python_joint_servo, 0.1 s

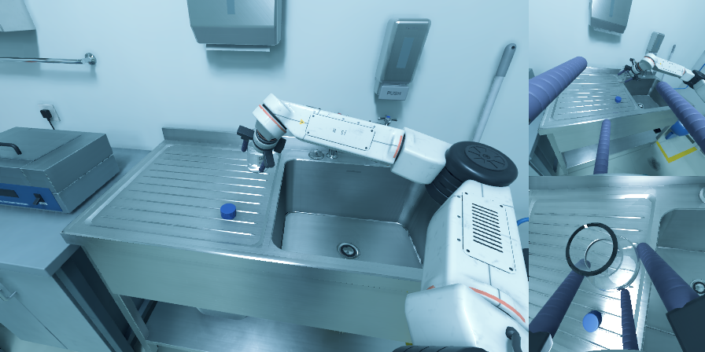R joints 117 70 75 105 42 88 2, 701 -446 418, 61 -23 -76, 5 -94 32, 82. L joints 151 73 52 124 -6 -25 158, 542 107 647, 43 -90 -7, -81 -42 41, 116. Torso joints 645. Camera 127 -52 805, 67 -49 -56, -59 -81 0
right.servo_j([2.039, 1.230, 1.303, 1.834, 0.724, 1.529, 0.037])
right.gripper.move(0.082)
left.servo_j([2.631, 1.278, 0.912, 2.167, -0.104, -0.429, 2.761])
left.gripper.move(0.116)
torso.move(0.645)

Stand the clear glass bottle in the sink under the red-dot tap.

right.servo_j([2.064, 1.276, 1.281, 1.785, 0.694, 1.553, 0.022])
right.gripper.move(0.069)
